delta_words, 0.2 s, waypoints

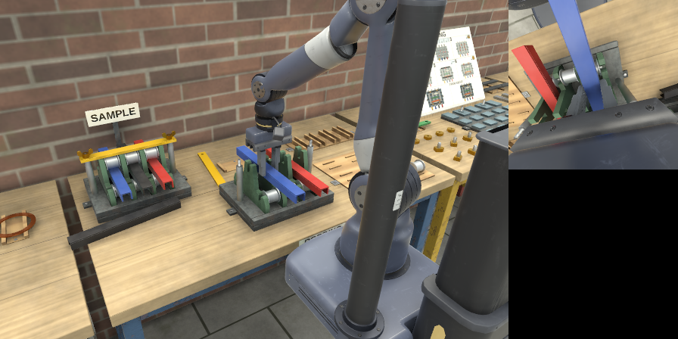R 37 500 879, 1 100 -1, -86 0 -50, 28. Base. Camera 633, 0 50 87, 100 0 0

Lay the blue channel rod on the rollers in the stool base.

R left 1 down 18 close 28 B500500500
